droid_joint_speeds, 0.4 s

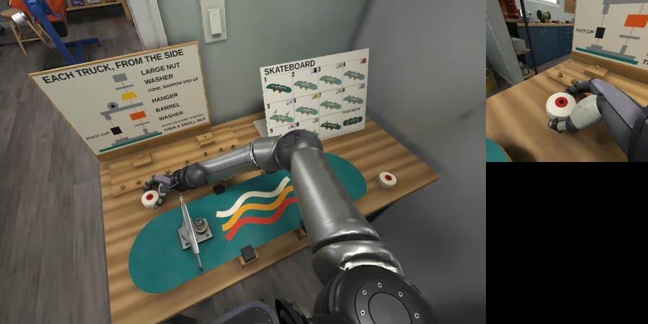R joints 85 25 58 81 31 -1 -62, 545 86 19, -18 68 -71, 97 26 0, 49, tips 13 8 104, 20 69 105, 5 70 105, -8 34 54. Torso joints 789. Base. Head -25 52. Camera 120 -33 635, 56 -26 -79, -42 -91 0

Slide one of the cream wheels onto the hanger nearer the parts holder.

[0.21, 0.03, -0.09, 0.15, 0.06, 0.03, 0.09, 0.59, 0.000, -0.001, 0.000, 0.002, -0.004, -0.001, 0.000, -0.005, 0.000, 0.000, 0.000, -0.007, 0.000, 0.000, 0.000, 0.000, 0.00, 0.00]
